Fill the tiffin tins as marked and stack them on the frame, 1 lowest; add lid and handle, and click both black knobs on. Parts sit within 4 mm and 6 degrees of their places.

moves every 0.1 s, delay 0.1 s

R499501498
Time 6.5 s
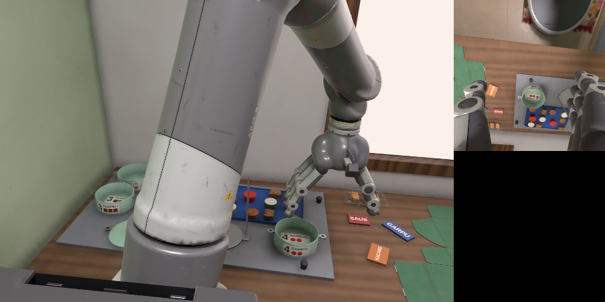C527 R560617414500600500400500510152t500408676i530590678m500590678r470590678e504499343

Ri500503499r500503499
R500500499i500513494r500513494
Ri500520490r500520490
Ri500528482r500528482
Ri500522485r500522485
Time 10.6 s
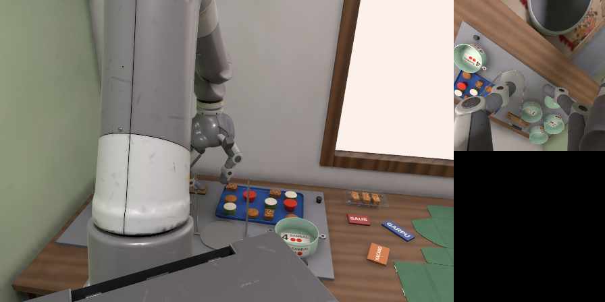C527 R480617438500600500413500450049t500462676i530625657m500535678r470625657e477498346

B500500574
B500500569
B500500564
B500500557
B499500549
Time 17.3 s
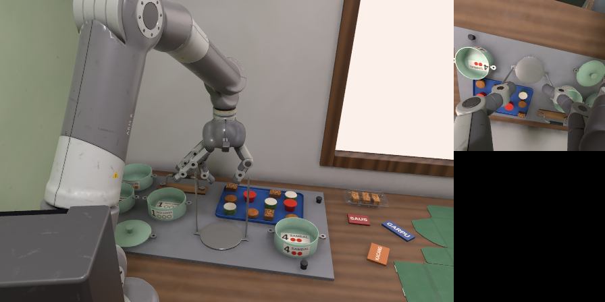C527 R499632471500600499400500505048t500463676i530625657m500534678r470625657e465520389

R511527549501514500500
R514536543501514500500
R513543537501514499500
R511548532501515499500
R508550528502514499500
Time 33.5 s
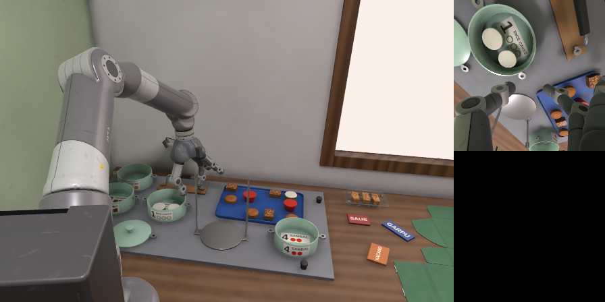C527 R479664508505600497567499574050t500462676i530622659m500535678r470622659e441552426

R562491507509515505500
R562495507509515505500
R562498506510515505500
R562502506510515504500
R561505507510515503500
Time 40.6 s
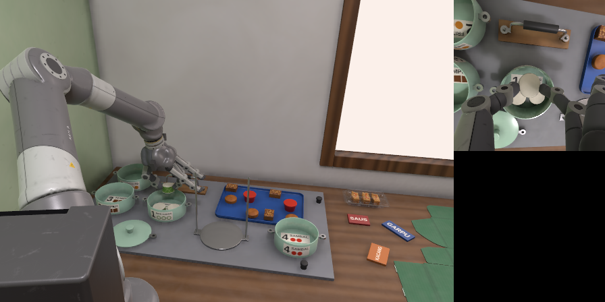C527 R451669513512597520599490488034t500470676i530618663m500528678r470618663e409552417

hold
hold
hold
R500516499
R500530499
R500532499
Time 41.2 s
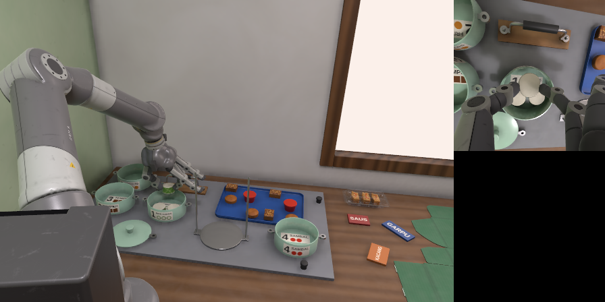C527 R451673513512597520599490489034t500470676i530618663m500528678r470618663e409555419

R500523499500500500500i500505496r500505496
R500512498t500500499m500499500
Rt500497500m500503500
Rt500495500i500504496m500505500r500504496
Rt500495500m500505499
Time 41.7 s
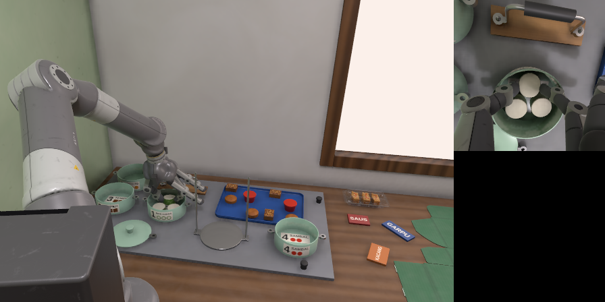C527 R452681513512597520599490489038t500469676i530622660m500530679r470622660e410558422

Rt500495500i500503497r500503497
Rm500503499
Rt500496500i500503497m500503500r500503497
Rt500496500i500503497r500503497
Rm500504501
Rt500496501i500503497r500503497
hold
Rt500496501i500503497r500503497
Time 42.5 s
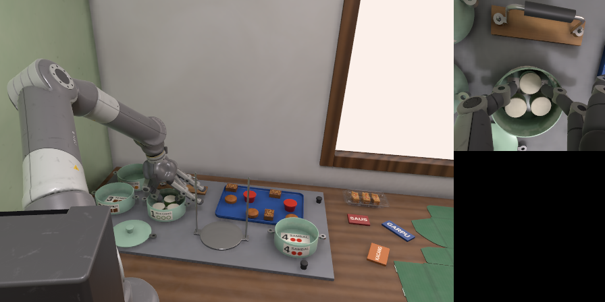C527 R451681513512597520599490489044t500465676i530619662m500532678r470619662e410558421

R500499499t500493501i500503497m500506501r500503497
R502488500i500506494m500507501r500503497
R505476500500498500500m500507501r500503497
R516474501498492501500t500499500m500501500r500504497
R528480502497486501500t500502499m500498499
R541487505496481502500t500503499m500497499e540504517
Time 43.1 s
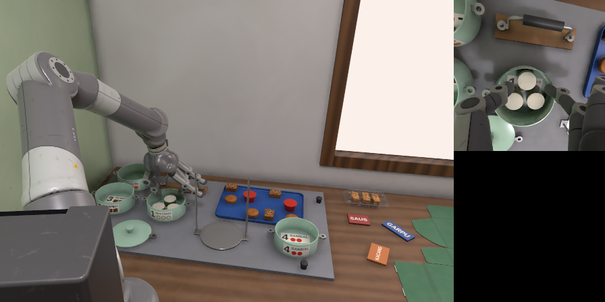C527 R458671514509598519600490500055t500460676i530619662m500538678r470618663e417552421

R548490505494477503500r500505496
R552494506494475502500r500505496
R553498506494476501500t500501500r500504496
R552502506494476501500
R551505506495475500500r500503497
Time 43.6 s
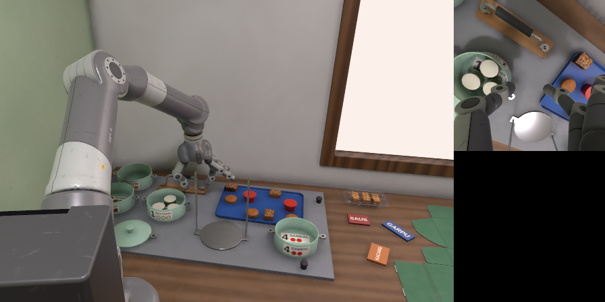C527 R485669518500600509589496546051t500462676i530619662m500536678r470621660e443558430

R550509505495476500500i500503497r500503497
R545512504495478499500
R534514503496483499500i500503497
R521514502498489499500i500503497
R509508500r500503497
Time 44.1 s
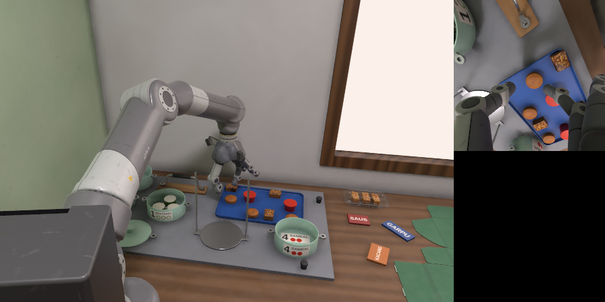C527 R505674521499600500568500573051t500462676i530617664m500536678r470621661e462574436

R502503498i500505496
hold
R499500498500500500500r500503497
Ri500505496
Ri500504496r500503497
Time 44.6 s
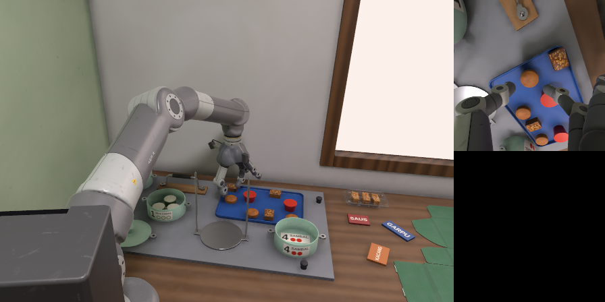C527 R507676522500600500566500575051t500462676i530621660m500536678r470619662e463575436

R500501498500499500500r500503497
R500507499500496500500i500504496r500503497
R499514499501493500500i500503497r500503497
R499519498501493500500r500504496
R500519498500495500500
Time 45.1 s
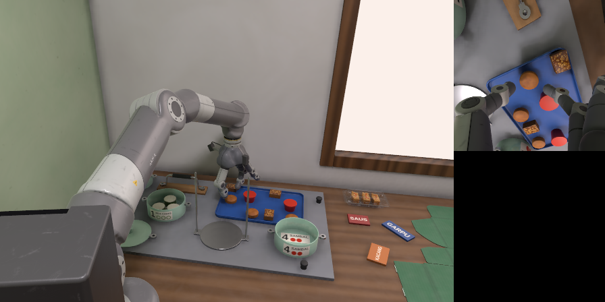C527 R506681522500600500560500580051t500462676i530620661m500536678r470615665e464577437

R500516498i500503497r500506495
R500512498
Ri500503497
Ri500503497r500505496
R499501498i500503497r500505496
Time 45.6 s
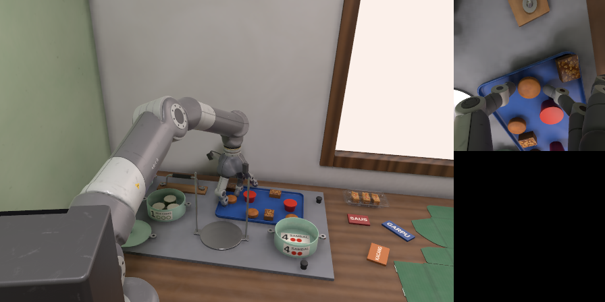C527 R507686522500600500558500581051t500462676i530618663m500536678r470618663e465580437

Rt500504500i500506494m500497500r500506494
Rt500512500m500489500
hold
Rt500501500m500499500
Rt500501500i500505496m500499500r500504497
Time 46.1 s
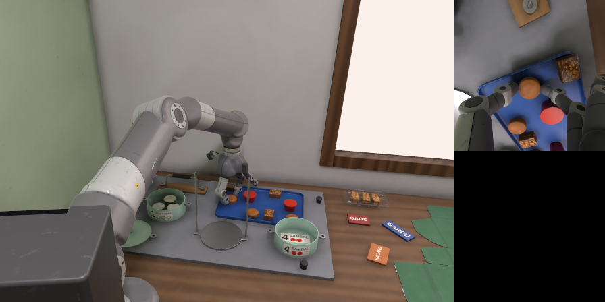C527 R506686522500600500558500581035t500470676i530619662m500528678r470619662e464580437

Rt500501500m500499500
Ri500503497r500503497
hold
Rr500499501
Rr500498502
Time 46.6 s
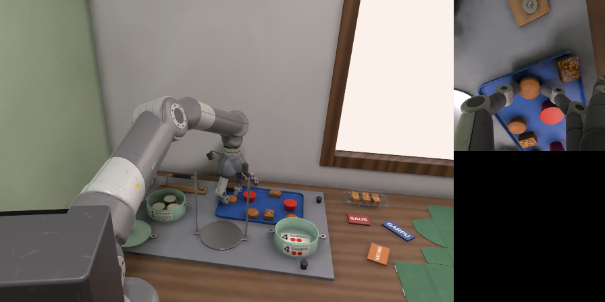C527 R506686522500600500558500581036t500470676i530618663m500529678r470623659e464580437

hold
Rr500499500
hold
Rr500500499
R500492498
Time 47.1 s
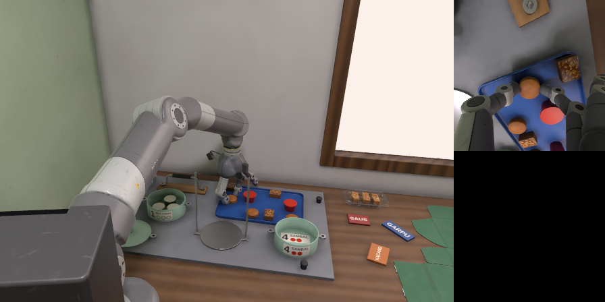C527 R506686522500600500558500581036t500470676i530617663m500529678r470620660e464580437

R499480498
R485474500r500500501
R465476503
R448482507502499500500
R440487508505500502500
